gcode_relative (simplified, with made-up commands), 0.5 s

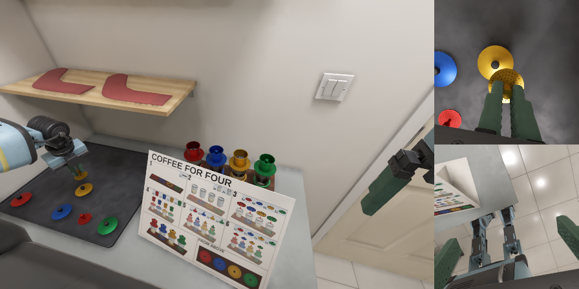R 300 -198 413, 0 0 -100, -14 -99 0, 110. L 429 642 116, 5 17 -98, 95 -32 0, 10. Base. Head 15 40. Camera 135 22 620, 74 20 -64, 26 -97 0

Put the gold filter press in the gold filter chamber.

T2 G91 G1 X6.6 Y-95.4 Z71.2 A-0.1 B0.2 C-15.4 S0.0
